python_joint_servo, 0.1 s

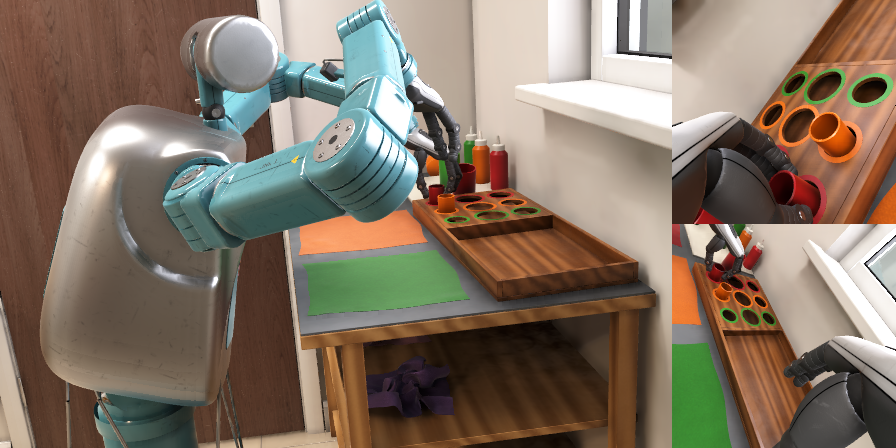R joints 137 58 -70 125 100 -87 42, 480 -180 218, 0 0 -100, 87 50 0, 96, tips 15 -12 123, 21 106 124, 4 106 125. L joints -30 130 51 106 91 -41 32, 635 219 61, 1 -2 -100, -91 42 -1, 26, tips 15 -25 124, 22 -66 125, 4 -67 125. Torso joints 70. Base. Camera 154 -1216 442, 17 95 -28, 98 -20 -9
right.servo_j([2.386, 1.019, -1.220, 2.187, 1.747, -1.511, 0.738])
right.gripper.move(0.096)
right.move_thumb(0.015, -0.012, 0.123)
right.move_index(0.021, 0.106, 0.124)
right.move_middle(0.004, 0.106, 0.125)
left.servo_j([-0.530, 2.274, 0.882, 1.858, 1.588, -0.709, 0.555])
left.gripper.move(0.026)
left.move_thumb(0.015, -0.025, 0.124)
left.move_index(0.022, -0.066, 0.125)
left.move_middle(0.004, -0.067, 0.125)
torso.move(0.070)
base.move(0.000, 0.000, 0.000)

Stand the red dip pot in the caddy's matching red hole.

left.servo_j([-0.540, 2.276, 0.875, 1.862, 1.570, -0.697, 0.568])
left.gripper.move(0.012)
left.move_thumb(0.016, -0.040, 0.120)
left.move_index(0.021, -0.057, 0.123)
left.move_middle(0.004, -0.062, 0.123)
